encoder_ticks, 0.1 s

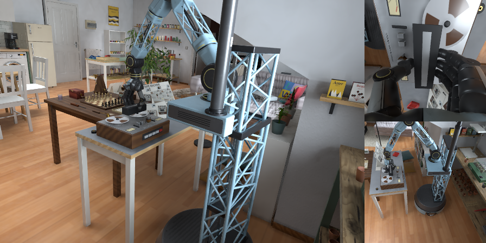R joints 0 35 2 116 -2 30 -4, 643 16 202, -1 0 -100, 99 12 -1, 48, tips 0 -37 175, 30 35 178, 0 35 178, -30 35 178. Torso joints 592. Base. Camera -507 1002 630, 57 -75 -33, -78 -63 8
2049,2442,2069,3365,2028,2391,2006,48,0,-37,175,30,35,178,0,35,178,-30,35,178,592,0,0,2048

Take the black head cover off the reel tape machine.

2043,2484,2069,3278,2028,2432,2009,33,0,-13,169,30,21,175,0,21,175,-30,21,175,592,0,0,2048
